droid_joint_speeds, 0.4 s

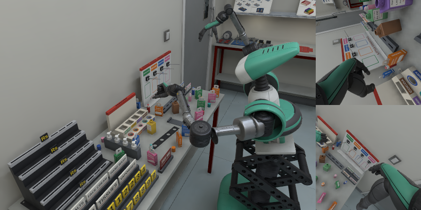R joints 163 67 -90 83 96 -109 17, 444 -399 1237, 0 0 -100, 100 0 0, 96, tips 15 -12 123, 21 106 124, 4 106 125, -13 107 122, -28 104 102. L joints 101 34 -76 97 52 -43 -37, 691 0 980, 88 7 -46, -5 100 6, 17, tips 15 -25 124, 15 -69 126, 6 -43 74, -10 -40 66, -21 -39 60. Torso joints 137. Base. Camera 222 1205 1675, 30 -81 -51, -94 -34 -3

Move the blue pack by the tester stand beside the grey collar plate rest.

[0.00, 0.00, 0.00, 0.00, 0.00, 0.00, 0.00, 0.00, 0.000, 0.000, 0.000, 0.000, 0.000, 0.000, 0.000, 0.000, 0.000, 0.000, 0.000, 0.000, 0.000, 0.000, 0.000, 0.00, -0.52, -0.15, -0.83, 0.19, 0.21, -0.33, 0.82, 0.000, 0.000, 0.000, 0.000, 0.000, 0.000, 0.000, 0.000, 0.000, 0.000, 0.000, 0.000, 0.000, 0.000, 0.000, 0.000, 0.000, 0.000, 0.000]
